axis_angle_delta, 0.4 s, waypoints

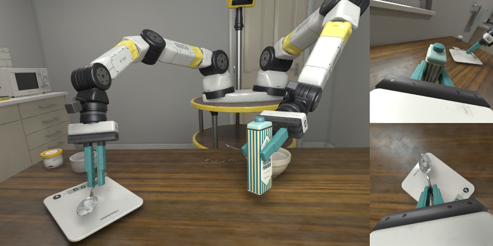R 799 -453 66, 35 9 -93, 24 -97 0, 12. L 771 -68 129, 68 -63 -37, -69 -72 -4, 37. Camera 1245 -163 317, -96 -13 -24, -12 99 -6

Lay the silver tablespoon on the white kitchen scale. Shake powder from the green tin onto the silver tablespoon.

right position: 0.6 -0.7 -2.8; rotation: -0.63 -0.72 -0.30 0.4; gripper: 0.0
left position: 0.2 0.6 -2.9; rotation: -0.38 0.65 0.66 3.0; gripper: 2.7
